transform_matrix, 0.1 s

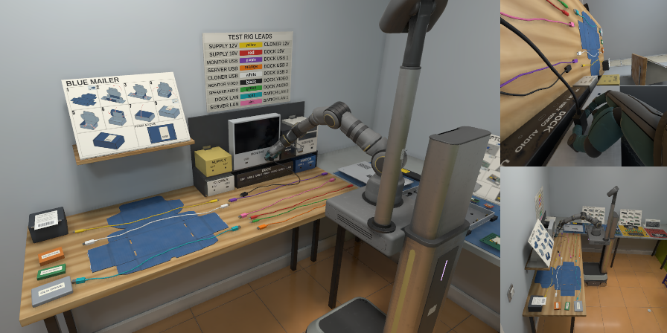R 647 125 126, 57 2 -82, -4 100 -1, 9, tips 17 24 91, 16 53 91, 5 38 53. Base. Camera -615 1005 753, 78 -47 -40, -52 -85 -1
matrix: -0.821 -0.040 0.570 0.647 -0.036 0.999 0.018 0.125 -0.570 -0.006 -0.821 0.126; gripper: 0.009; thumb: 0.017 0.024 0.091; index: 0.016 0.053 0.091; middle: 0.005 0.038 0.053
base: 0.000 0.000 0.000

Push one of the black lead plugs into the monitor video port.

matrix: -0.819 -0.056 0.571 0.653 -0.050 0.998 0.027 0.125 -0.572 -0.006 -0.820 0.126; gripper: 0.000; thumb: 0.016 0.045 0.079; index: 0.019 0.033 0.078
